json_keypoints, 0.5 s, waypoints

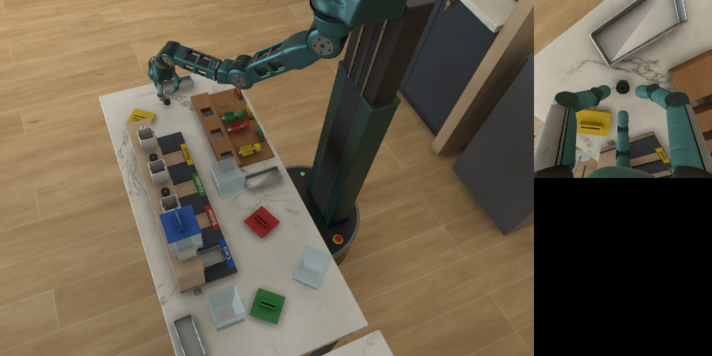R 489 -410 65, 0 0 -100, -52 85 0, 43, tips 0 -30 153, 26 15 152, -26 15 152. Base. Camera 667 850 1347, -26 -49 -83, -92 38 6
{"arm": {"points": [488.7, -410.1, 184.7, 505.6, -437.1, 64.7, 472.5, -383.2, 64.6], "thumb": [0.0, -30.0, 152.7], "index": [25.7, 14.8, 152.4], "middle": [-26.1, 15.1, 152.1]}, "base": [0.0, 0.0, 0.000]}

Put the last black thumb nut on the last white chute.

{"arm": {"points": [489.4, -409.7, 136.3, 506.6, -436.6, 16.3, 472.9, -382.8, 16.3], "thumb": [0.0, -29.8, 152.6], "index": [25.9, 15.2, 152.5], "middle": [-26.5, 15.2, 152.2]}}
